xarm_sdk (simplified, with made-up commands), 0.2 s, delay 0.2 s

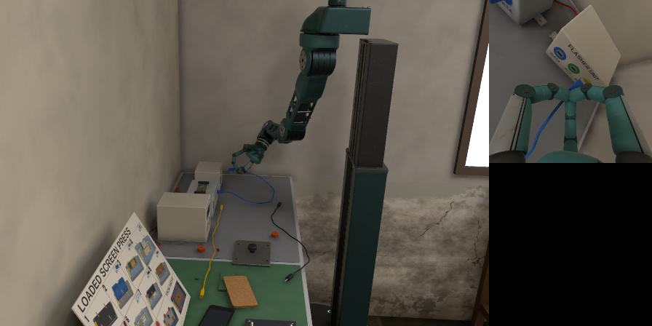R 378 -342 80, 72 2 -69, 23 -95 22, 1, tips 0 -9 137, 5 3 136, -10 6 136. Base. Camera 235 1624 791, 5 -94 -33, -100 -6 3
arm.set_servo_cartesian([377.8, -342.2, 80.5, 162.1, -43.5, 26.3])
arm.set_gripper_position(8)
arm.move_thumb(0.0, -8.9, 136.6)
arm.move_index(5.4, 3.1, 135.6)
arm.move_middle(-10.4, 6.0, 136.1)
base.move(0.0, 0.0, 0.0)

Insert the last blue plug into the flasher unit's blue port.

arm.set_servo_cartesian([380.4, -292.0, 48.0, 165.7, -47.3, 34.5])
arm.set_gripper_position(0)
arm.move_thumb(0.0, -2.3, 132.1)
arm.move_index(-1.1, -0.4, 130.6)
arm.move_middle(-3.0, 1.6, 130.6)
base.move(0.2, 0.0, 0.0)
